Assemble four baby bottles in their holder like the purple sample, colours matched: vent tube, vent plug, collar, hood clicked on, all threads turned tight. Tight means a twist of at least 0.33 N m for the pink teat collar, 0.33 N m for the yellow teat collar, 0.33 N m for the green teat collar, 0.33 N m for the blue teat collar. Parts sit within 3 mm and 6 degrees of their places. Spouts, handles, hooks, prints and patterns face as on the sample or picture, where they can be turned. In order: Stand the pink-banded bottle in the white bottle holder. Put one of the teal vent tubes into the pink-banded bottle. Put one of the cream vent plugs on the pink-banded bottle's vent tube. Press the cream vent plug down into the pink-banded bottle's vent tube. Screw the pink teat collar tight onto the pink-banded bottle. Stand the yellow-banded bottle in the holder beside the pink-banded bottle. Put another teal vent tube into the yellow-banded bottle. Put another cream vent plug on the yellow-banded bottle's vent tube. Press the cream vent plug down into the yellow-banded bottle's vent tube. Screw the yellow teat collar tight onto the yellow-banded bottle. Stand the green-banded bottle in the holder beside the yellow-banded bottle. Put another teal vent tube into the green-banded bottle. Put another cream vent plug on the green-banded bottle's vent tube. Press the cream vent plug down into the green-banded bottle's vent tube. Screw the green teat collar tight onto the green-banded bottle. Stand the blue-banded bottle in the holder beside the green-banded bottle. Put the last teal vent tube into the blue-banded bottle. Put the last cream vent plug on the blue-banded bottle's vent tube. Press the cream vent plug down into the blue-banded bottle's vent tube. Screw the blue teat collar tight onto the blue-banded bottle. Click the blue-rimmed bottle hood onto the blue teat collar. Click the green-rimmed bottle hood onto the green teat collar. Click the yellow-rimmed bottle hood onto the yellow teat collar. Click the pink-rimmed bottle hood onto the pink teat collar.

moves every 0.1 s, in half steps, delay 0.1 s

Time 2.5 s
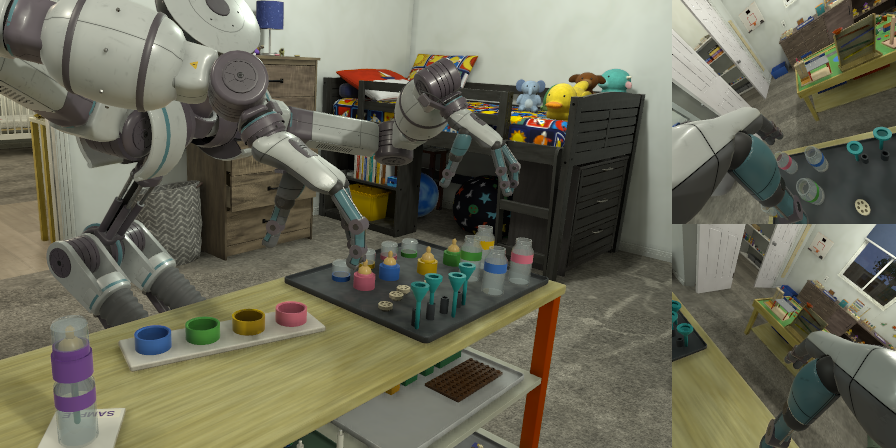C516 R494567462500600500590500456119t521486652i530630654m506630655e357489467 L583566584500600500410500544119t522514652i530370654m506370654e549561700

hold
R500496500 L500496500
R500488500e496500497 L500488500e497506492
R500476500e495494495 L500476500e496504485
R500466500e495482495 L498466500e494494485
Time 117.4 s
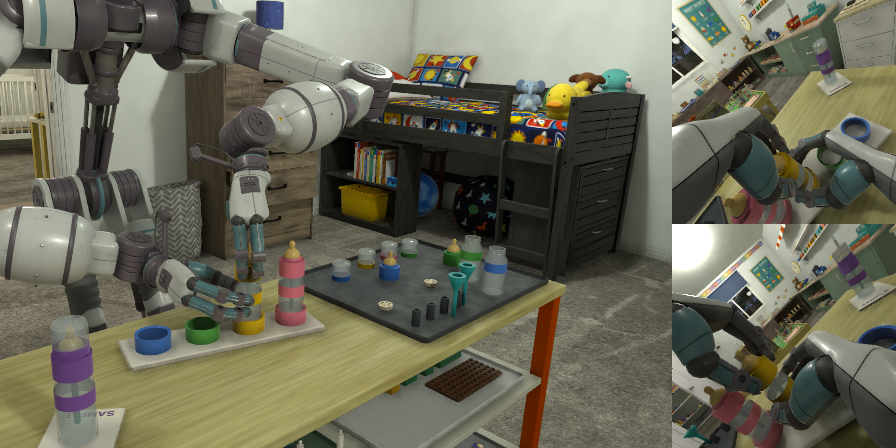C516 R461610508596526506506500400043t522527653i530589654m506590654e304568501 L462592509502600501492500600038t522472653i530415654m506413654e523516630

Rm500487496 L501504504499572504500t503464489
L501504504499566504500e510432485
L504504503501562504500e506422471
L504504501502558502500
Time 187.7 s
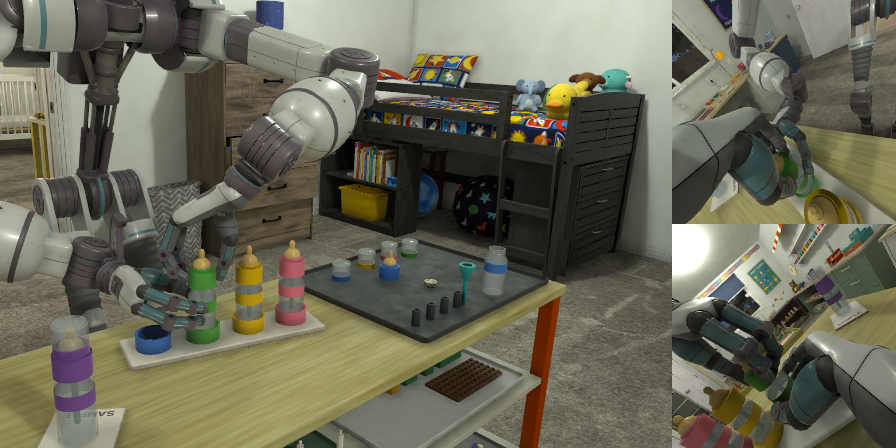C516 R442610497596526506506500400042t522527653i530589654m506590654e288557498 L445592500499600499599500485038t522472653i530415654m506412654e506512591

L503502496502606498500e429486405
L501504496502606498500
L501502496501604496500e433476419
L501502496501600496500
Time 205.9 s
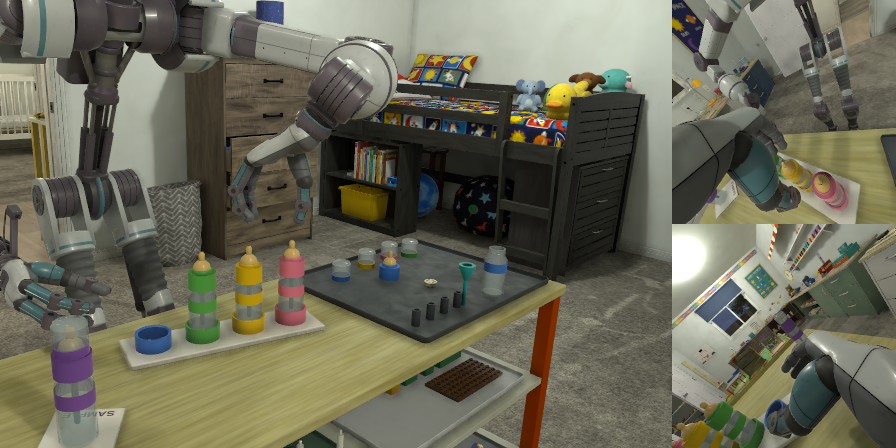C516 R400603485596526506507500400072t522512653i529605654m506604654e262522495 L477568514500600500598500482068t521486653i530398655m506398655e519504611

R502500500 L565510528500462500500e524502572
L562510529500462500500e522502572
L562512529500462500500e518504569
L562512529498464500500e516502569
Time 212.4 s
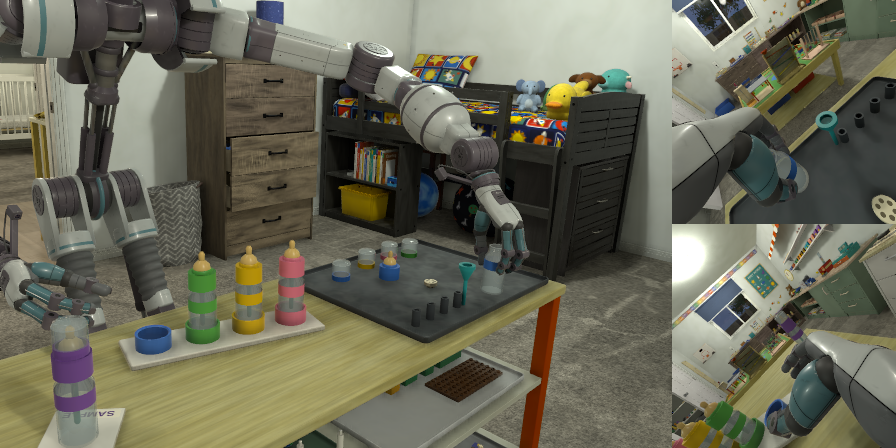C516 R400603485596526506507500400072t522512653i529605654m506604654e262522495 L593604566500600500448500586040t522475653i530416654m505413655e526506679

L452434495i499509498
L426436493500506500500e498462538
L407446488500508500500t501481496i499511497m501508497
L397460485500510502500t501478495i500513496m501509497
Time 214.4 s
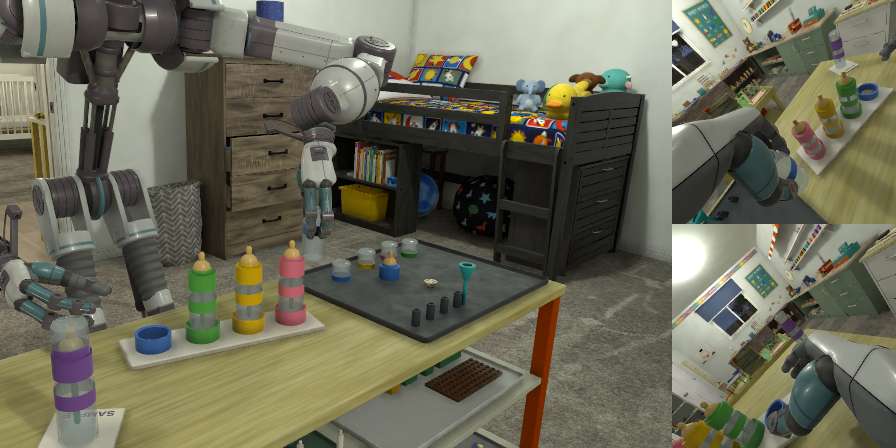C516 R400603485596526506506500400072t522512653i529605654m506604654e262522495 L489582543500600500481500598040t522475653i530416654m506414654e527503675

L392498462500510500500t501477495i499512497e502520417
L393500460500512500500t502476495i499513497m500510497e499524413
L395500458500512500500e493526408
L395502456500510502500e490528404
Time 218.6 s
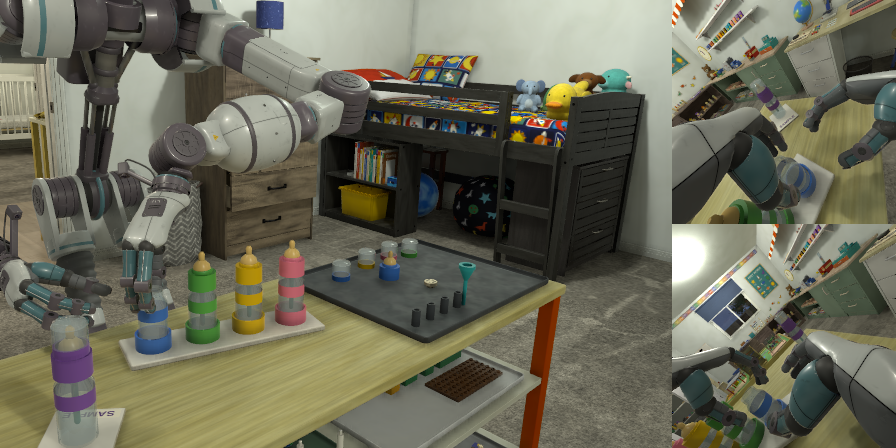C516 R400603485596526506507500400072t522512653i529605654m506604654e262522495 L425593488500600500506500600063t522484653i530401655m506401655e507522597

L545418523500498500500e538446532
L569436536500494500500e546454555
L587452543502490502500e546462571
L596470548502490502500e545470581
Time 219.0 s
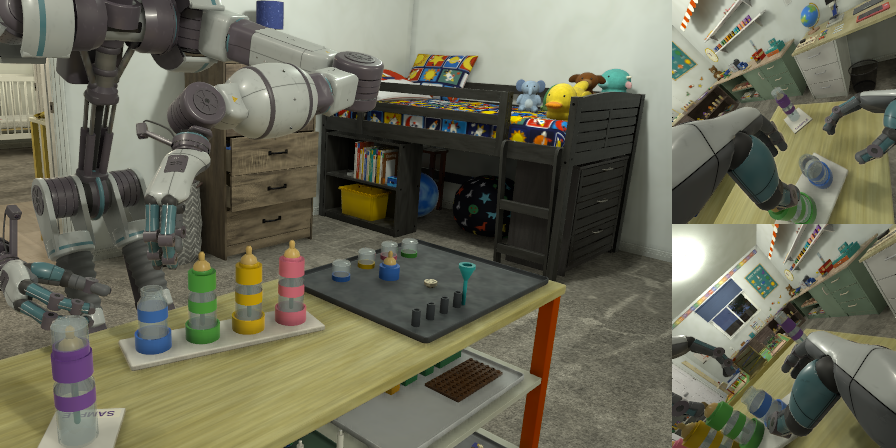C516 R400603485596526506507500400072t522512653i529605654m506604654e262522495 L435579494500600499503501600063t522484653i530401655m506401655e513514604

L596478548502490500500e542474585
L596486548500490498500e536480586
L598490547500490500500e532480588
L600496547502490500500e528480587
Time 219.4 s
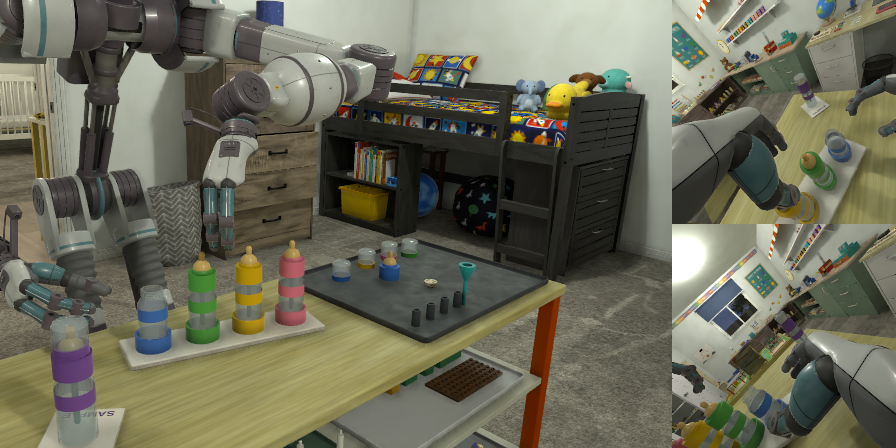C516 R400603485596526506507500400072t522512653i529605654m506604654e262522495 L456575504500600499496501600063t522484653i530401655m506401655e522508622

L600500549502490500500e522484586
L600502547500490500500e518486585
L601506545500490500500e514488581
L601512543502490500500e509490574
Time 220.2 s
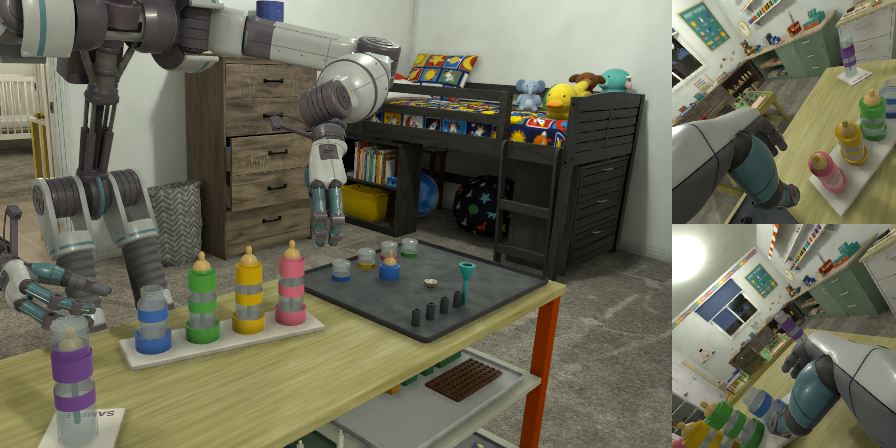C516 R400603485596526506507500400072t522512653i529605654m506604654e262522495 L499578523500600500481500598063t522484653i530401655m506401655e528503656

L604518535500490500500e499492548
L604520535500490500500e500490542
L602518533500490500500e498492538
L602520535500490498500e497498534
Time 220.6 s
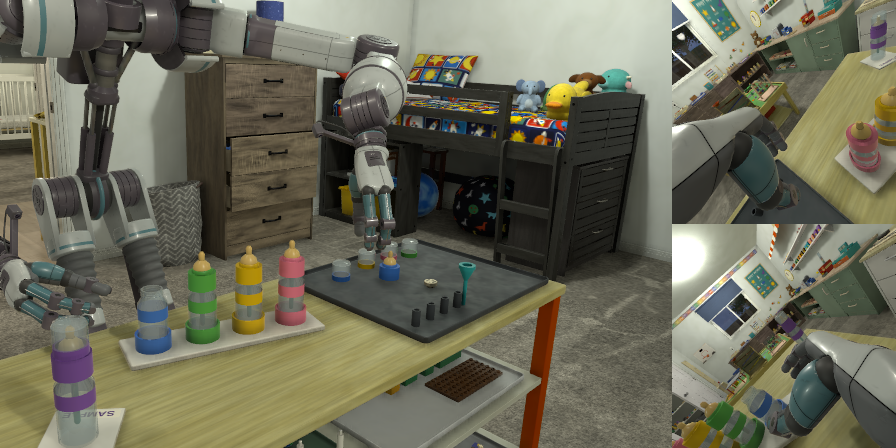C516 R400603485596526506507500400072t522512653i529605654m506604654e262522495 L523583531499600500473500596063t522484653i530401655m506401655e528502668

L604516533500490498500e498496530
L602520535500490500500e499498524
L604520535500488500500e497500520
L604516533500488498500e498500516
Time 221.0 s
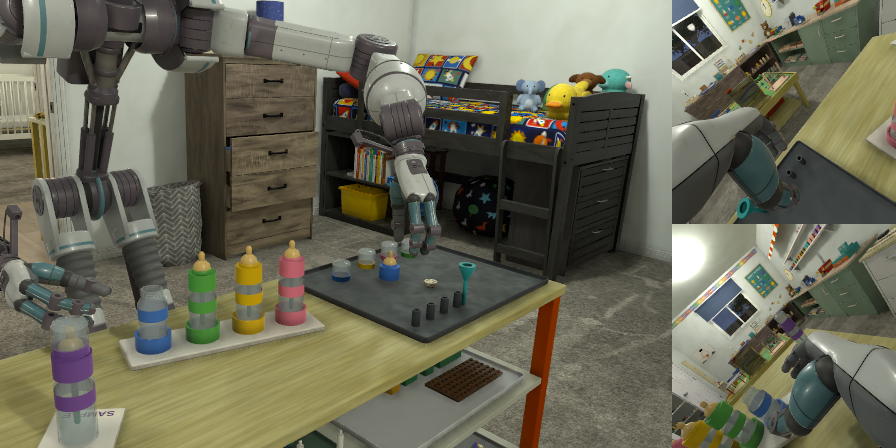C516 R400603485596526506507500400072t522512653i529605654m506604654e262522495 L546587539499600500466500594063t522484653i530401655m506401655e527501674

L602518533500490498500e499502510
L596522532500492500500e499506506
L591516529e497504504
L571512525500496498500e498504500
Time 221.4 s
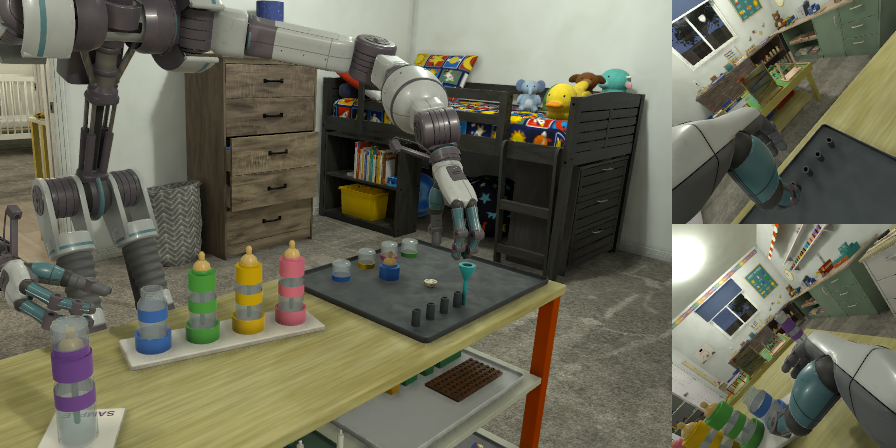C516 R400603485596526506507500400072t522512653i529605654m506604654e262522495 L566590546499600500461500592063t522484653i530401655m506401655e527502675

L548508517e500502500
L521506507
hold
L500496498
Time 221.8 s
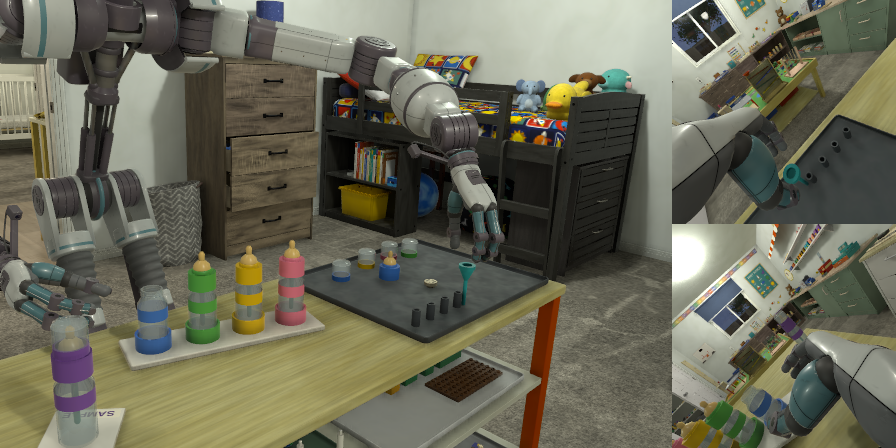C516 R400603485596526506507500400072t522512653i529605654m506604654e262522495 L573592548500600500460499592063t522484653i530401655m506401655e527503675

hold
L500504502t499497500i500502500m500502500
L500512502t499495500i500505500m500505500
L500522500t500497500i500502500m500501500
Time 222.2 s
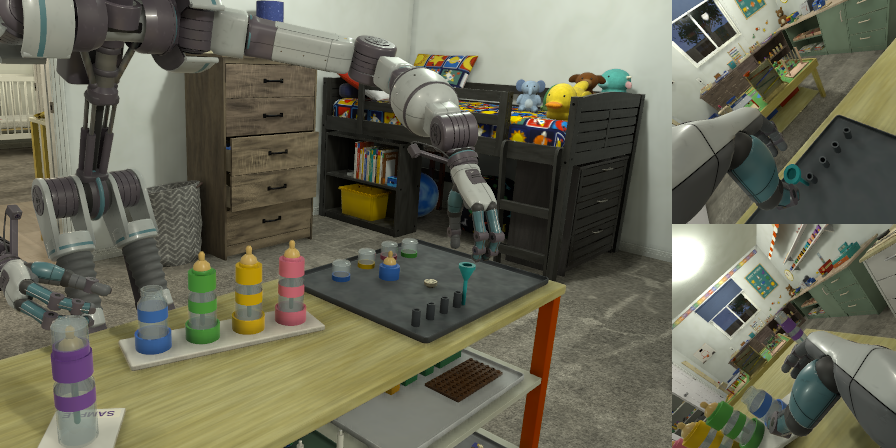C516 R400603485596526506507500400072t522512653i529605654m506604654e262522495 L573592548500600500460500591058t521481653i530403655m506402655e527503675

L500532500t501490499i500506499m500503499
L500536500t500498500i500502500m500502500
L500532500t500494500i500504500m500503500
L500524500t499503500i500499500m500501500
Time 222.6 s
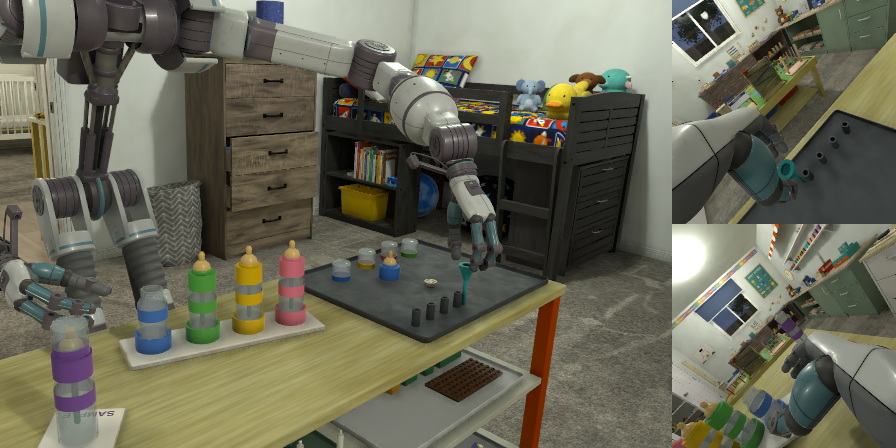C516 R400603485596526506507500400072t522512653i529605654m506604654e262522495 L573599548500600500460499592049t522476653i530407654m506406654e527506673

Li500499500
hold
L498500500
hold
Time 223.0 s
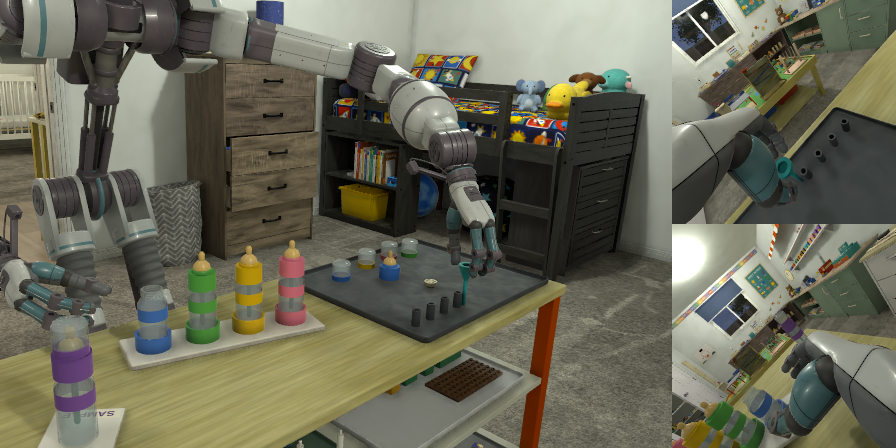C516 R400603485596526506507500400072t522512653i529605654m506604654e262522495 L573601548500600500460500591052t521478653i530406654m506406654e527507673

L500502500t500499500i500501500m500501500
Lt500495500i500504500m500505500
hold
Li500504500m500504500
Lt500497500i500504500m500504500
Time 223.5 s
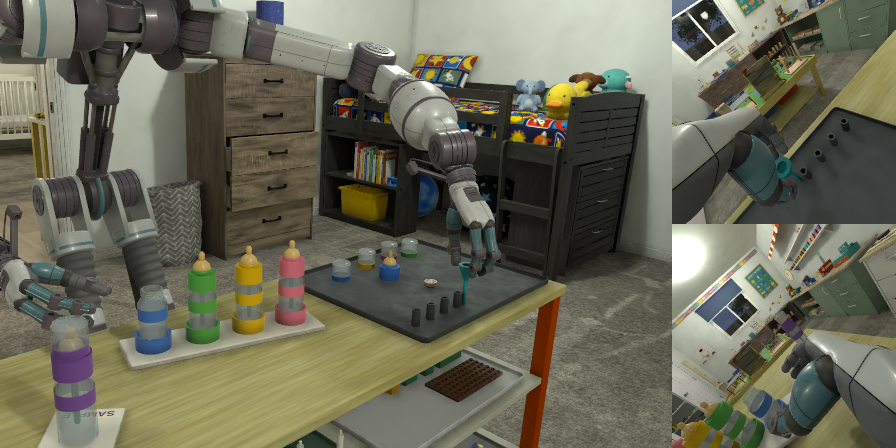C516 R400603485596526506507500400072t522512653i529605654m506604654e262522495 L573601548500600500460500591045t521475653i530409654m506410654e527507673

Lt500497500i500504500m500504500
Lt500497500i500504500m500504500
Lt500497500i500504500m500504500
Lt500497500i500504500m500504500
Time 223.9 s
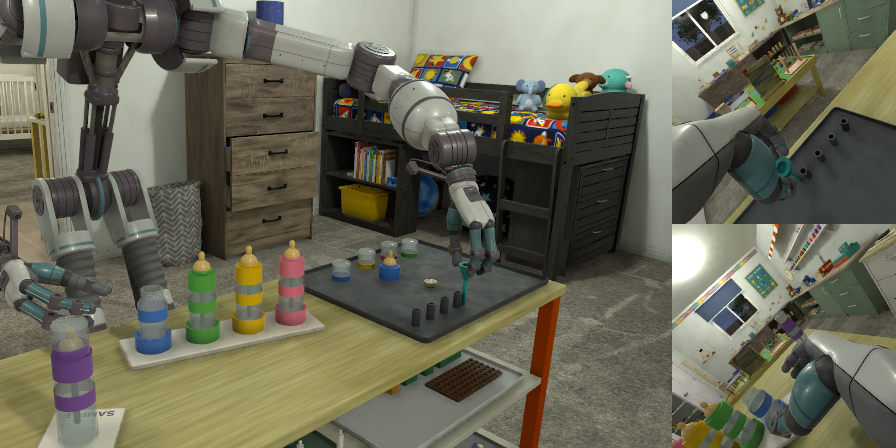C516 R400603485596526506507500400072t522512653i529605654m506604654e262522495 L573601548500600500460500591036t521471653i529414654m506415654e527507673

Lt500497500i500504500m500504500
Lt500496500i500504500m500504500
Lt500496500i500504500m500504500
Lt500501500i500501500m500499500
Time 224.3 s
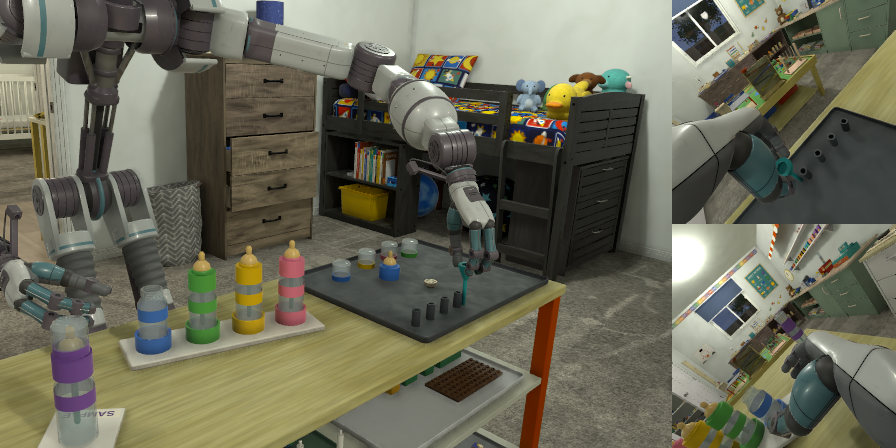C516 R400603485596526506507500400072t522512653i529605654m506604654e262522495 L573601548500600500460500591030t522469653i529418654m506419654e527507673

Lt500492498i500504499m500502499
Lt501483496i500509497m500505498
Lt502480495i500511497m500506498
L500498500t501486496i500509497
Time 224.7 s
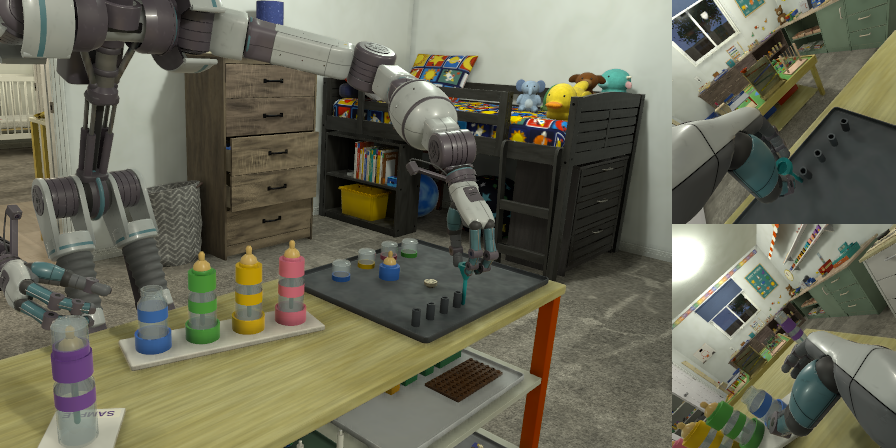C516 R400603485596526506507500400072t522512653i529605654m506604654e262522495 L573601548500600500460500591027t521467653i530420654m506419654e527507673

L500484500t501486496i500510497m501506498
L500468500t501486497
L498442500e502470512
L493424495e502464514
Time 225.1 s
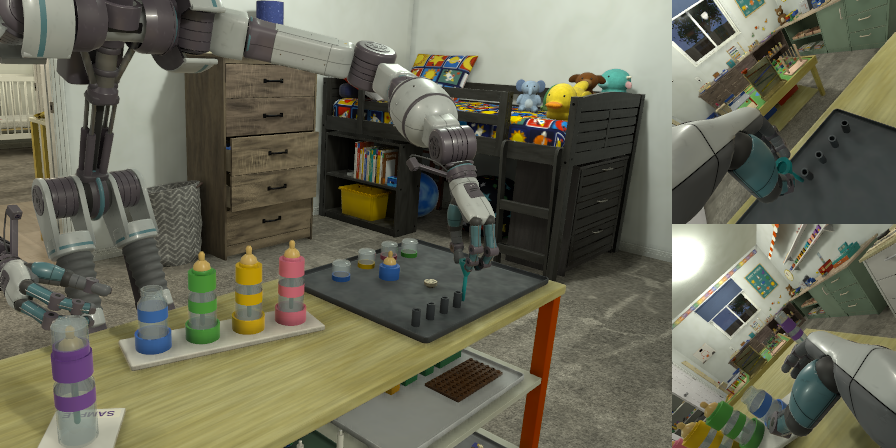C516 R400603485596526506507500400072t522512653i529605654m506604654e262522495 L573596548500600500460500591026t522466653i530420654m506419654e527504674

L472416484500504500500t501484496m500507498e503464510
L445426474t501485496i499509498m500506498e503472505
L425438463500508500500e505478497
L414452455500510502500t501483496i499511497m500507498e504484486
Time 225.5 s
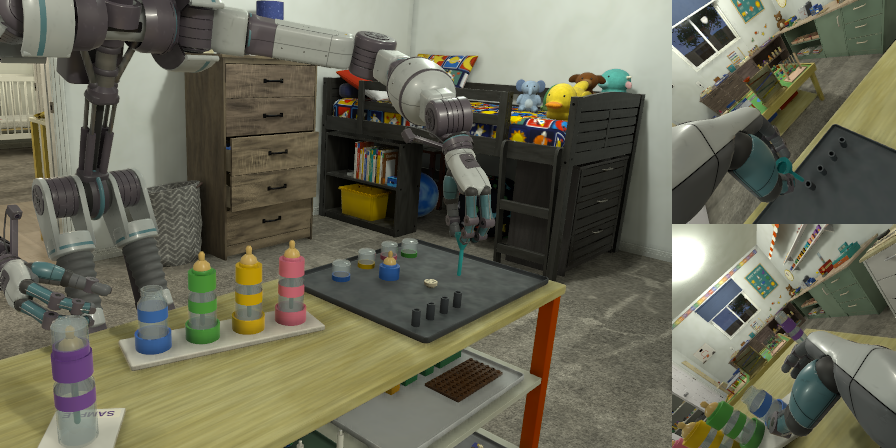C516 R400603485596526506507500400072t522512653i529605654m506604654e262522495 L567582545500600500461500592026t522466653i530420654m506420654e527499676

L406464452500510502500t502481494i500512496e503488478
L404470452500510500500t502478494i500514496m501508497e504492472
L404478454502510500500e505496468
L402482451500510502500t502479494m501509497e505496464
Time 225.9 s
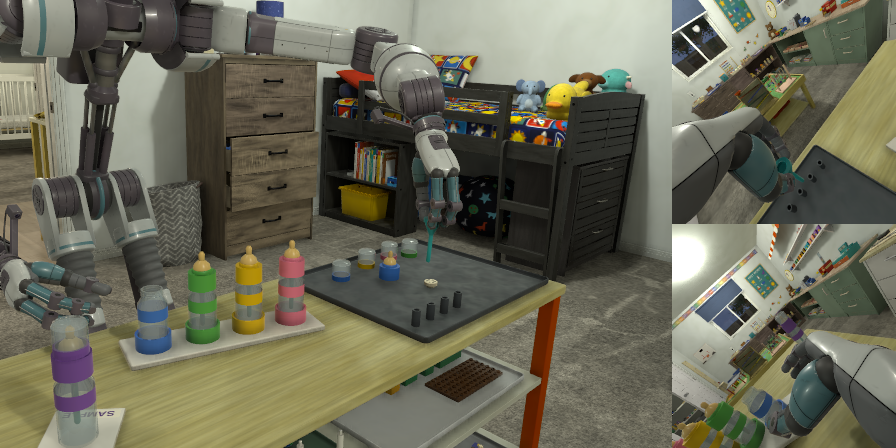C516 R400603485596526506507500400072t522512653i529605654m506604654e262522495 L548573535501600500468500595025t522465653i530421654m505420654e528496672

L404480450500510502500
L402486451500512502500
L402488451500512500500t501482495i499511496m500508497
L400490451500510500500t501484496i499510497m500507497e500500445
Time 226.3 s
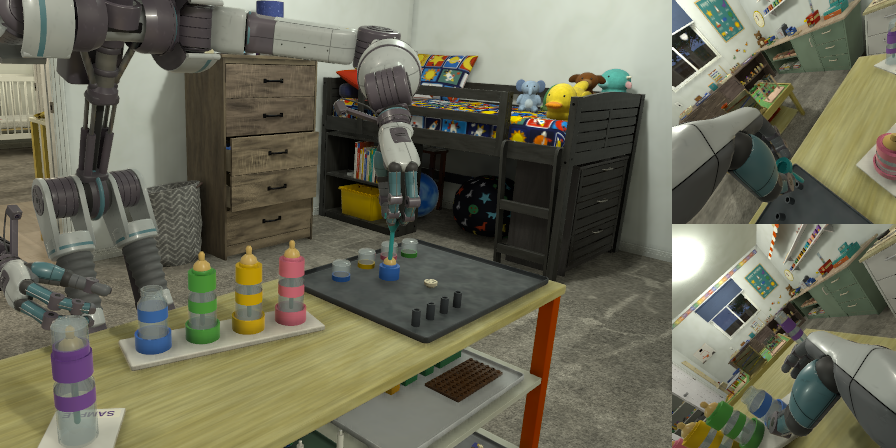C516 R400603485596526506506500400072t522512653i529605654m506604654e262522495 L527569525500600500475500597024t522465653i531421654m506420655e529496664

L402492451500510502500t501485496i499509497e499498439
L402492451500510502500t501486497m501506498e497502437
L400496453500510502500e495508435
L400490451500510500500e494504432
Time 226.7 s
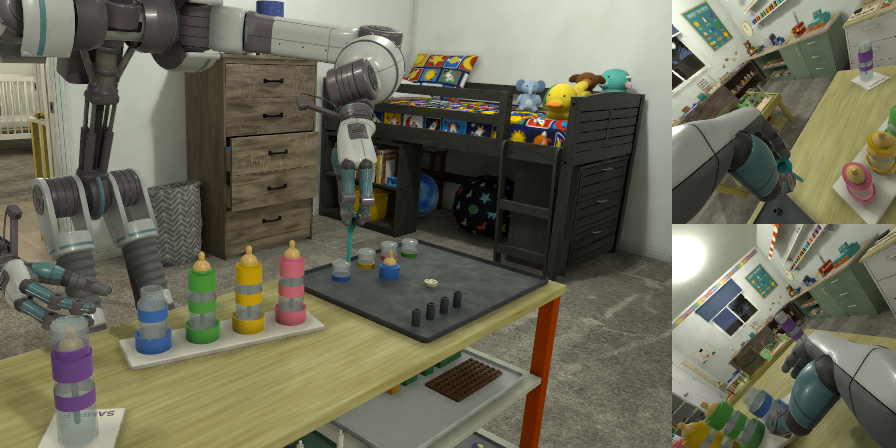C516 R400603485596526506507500400072t522512653i529605654m506604654e262522495 L503567514500600500483500599025t522466653i530421654m505420654e529496648

L402490451500510500500t501485496i499508498e492502428
L402490453500510500500e488504428
L399490455500512500500e486504427
L400488453498512500500e483502425
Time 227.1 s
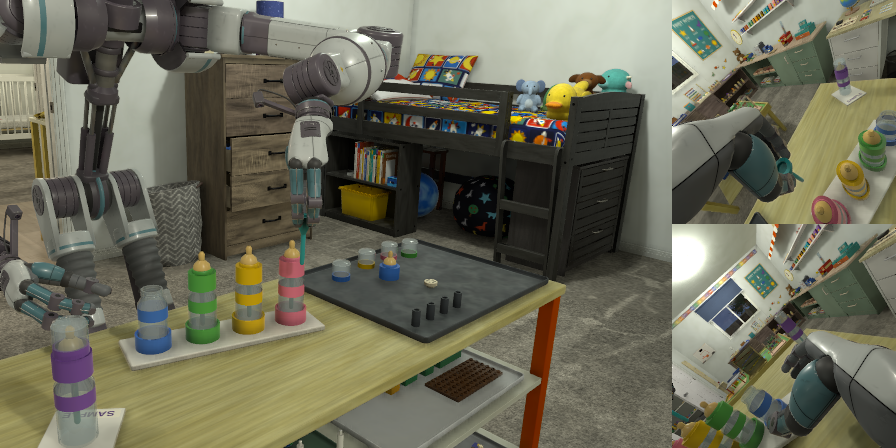C516 R400603485596526506506500400072t522512653i529605654m506604654e262522495 L482565503500600500491500600025t522466653i530421654m506420654e526497632

L399494455500510500500e479504422
L399492457500510500500e475502422
L399494459500510502500e473504423
L396500463498510502500e471508425
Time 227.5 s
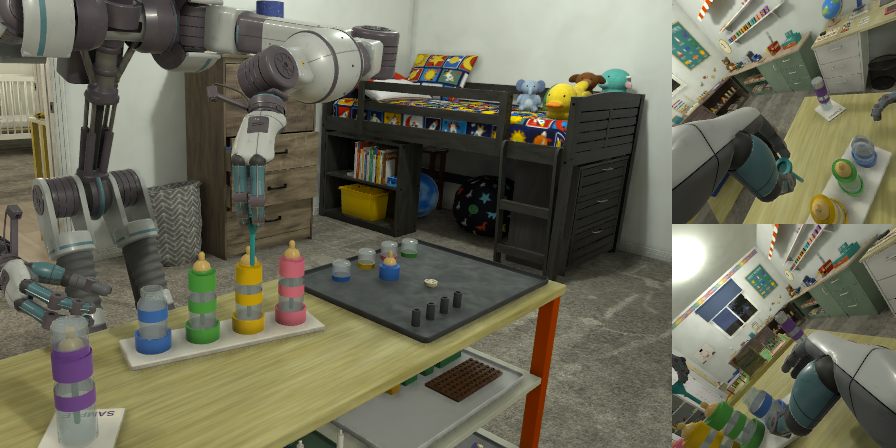C516 R400603485596526506506500400072t522512653i529605654m506604654e262522495 L463563495500600500498500600025t522466653i530420654m506420654e523497620

L395504471498510500500
L394510480500510500500
L398518491500508500500
L407522499500506500500e469520449
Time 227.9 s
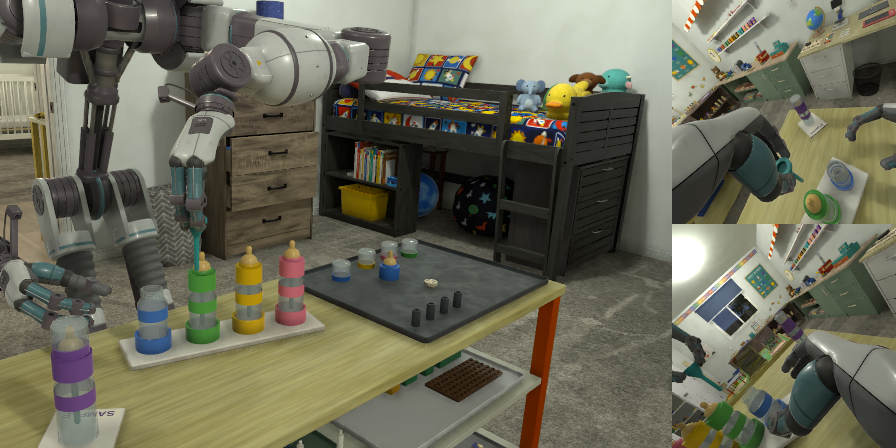C516 R400603485596526506506500400072t522512653i529605654m506604654e262522495 L441564489500600500505500600025t522466653i530420654m506420654e516500604

L429520502e475516462
L451512501t500486496i500509497e483512475
L477508503t500484496i500510497e492508489
L493504503t500486496i500509497
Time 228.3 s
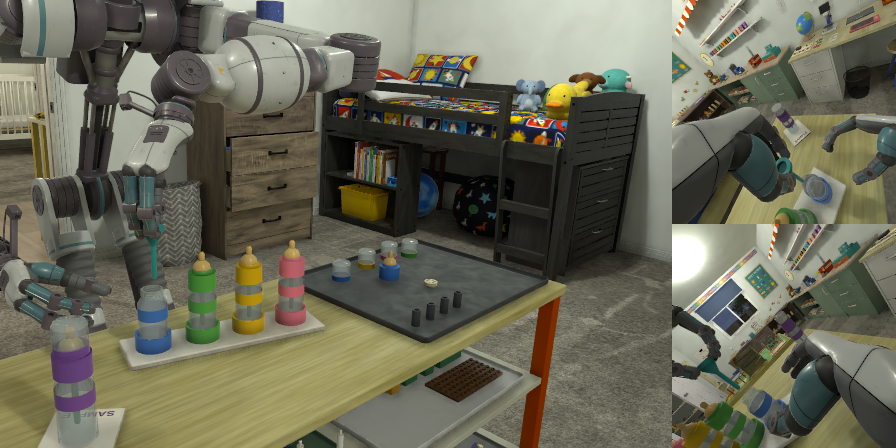C516 R400603485596526506507500400072t522512653i529605654m506604654e262522495 L425568488500600500508500600025t522466653i530421654m506420654e510504595

hold
hold
L500518500
L500542500
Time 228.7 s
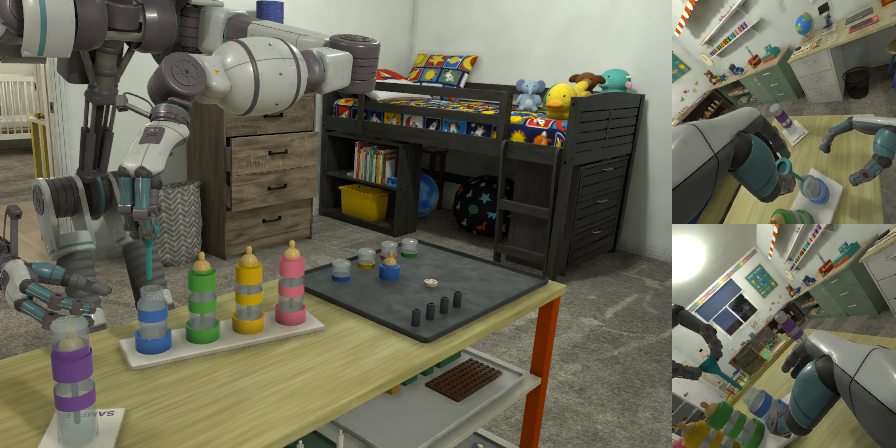C516 R400603485596526506507500400072t522512653i529605654m506604654e262522495 L425569489500600500508500600025t522466653i530421654m506420654e510504595

L500572502
L500586500e491550505
L500584500t501484496e490546503
L500566500e491536505
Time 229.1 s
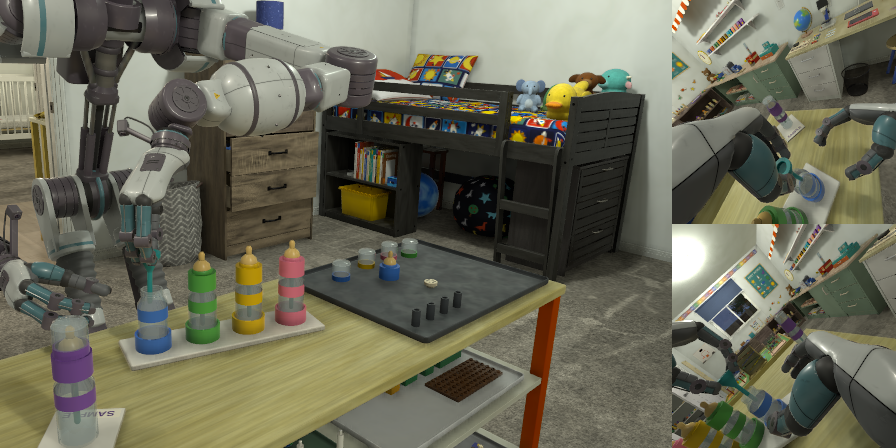C516 R400603485596526506507500400072t522512653i529605654m506604654e262522495 L425584489500600501508500600025t522466653i530421654m506420654e508514596

L500546502t501482495i499510497m501507497e493528505
L500532502t501485497i499508498e495518503
L500516500
Lm500506498
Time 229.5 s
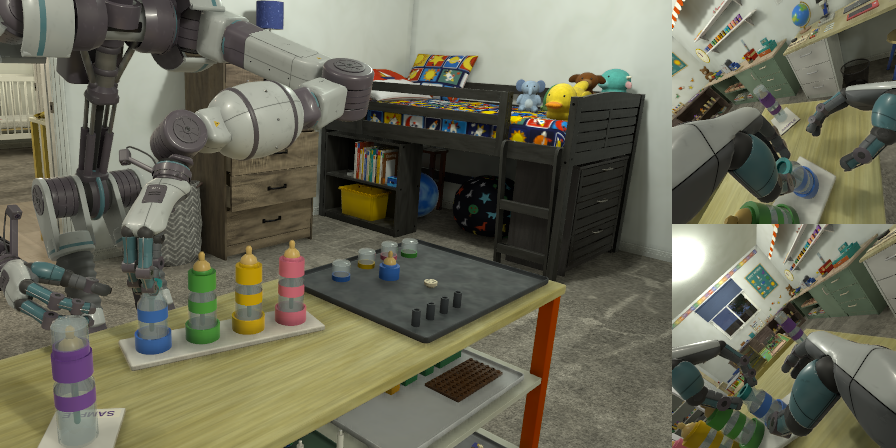C516 R400603485596526506507500400072t522512653i529605654m506604654e262522495 L425593489500600500508500600025t522466653i530421654m506420654e507518596

Lt501483495i500510497
Lt501480495i500511497m500507498
Lt501484496i500509497m500506498
Lt500495499i499503499m500502499
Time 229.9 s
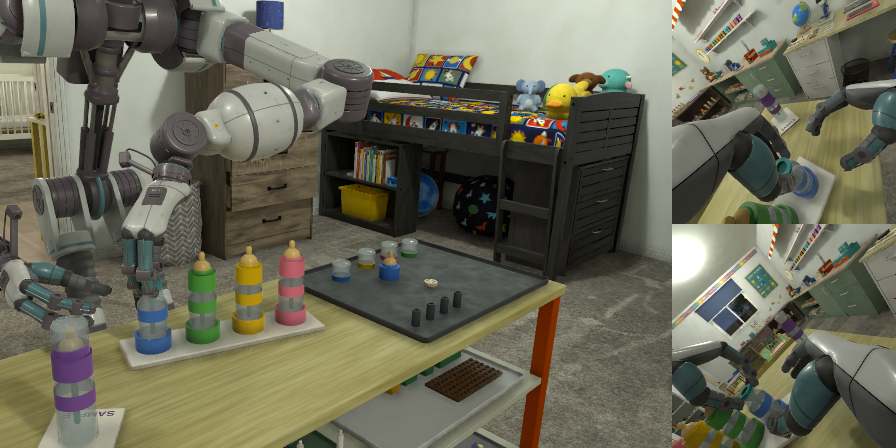C516 R400603485596526506507500400072t522512653i529605654m506604654e262522495 L425593488500600500508500600025t522466653i530421654m506420654e507518596

Lt500501500i499500500m501500500
L500502500500498500500t500501500i500499500m501499500
Lt500501500i500499500
L500500500500498500500i500499500m500499500
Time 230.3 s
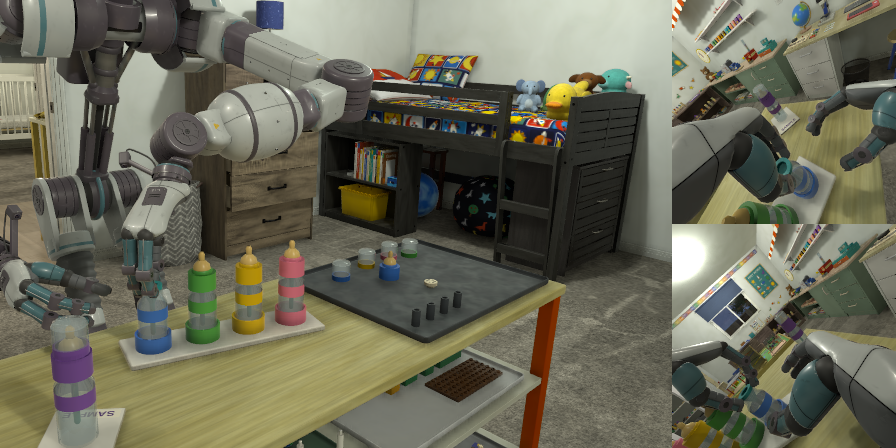C516 R400603485596526506507500400072t522512653i529605654m506604654e262522495 L425594488500600500507500600028t522468653i530420654m506419654e507519596

Lt500503500i500497500m500497500
L500496500t500507500i500492500m500492500
L500492500t500510500i500489500m500488500
L500476500t500506500i500492500m500492500
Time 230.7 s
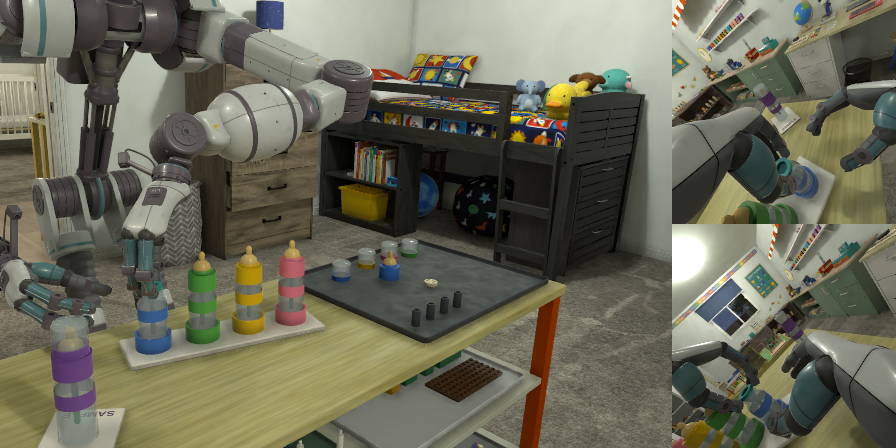C516 R400603485596526506507500400072t522512653i529605654m506604654e262522495 L425593489500600500506500600035t521471653i530416654m506415654e507519596

L504460503t500502500m500497500
L521438509500498500500
L543428521500496500500e534450531
L570436534500494500500e545448553
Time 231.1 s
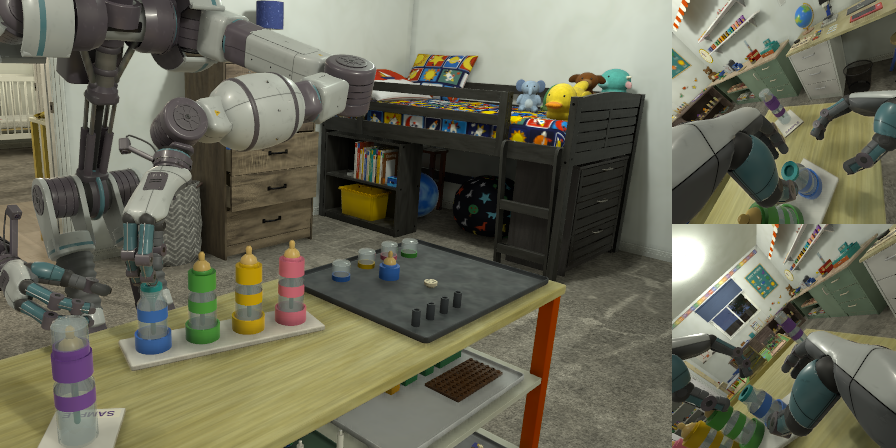C516 R400603485596526506507500400072t522512653i529605654m506604654e262522495 L427583490500600500505500600048t521477653i530408654m506407654e511512599

L586454545502490500500e548460572
L598472551502488500500e544472585
L600480549500488500500e541476591
L600488551500490500500e537480592
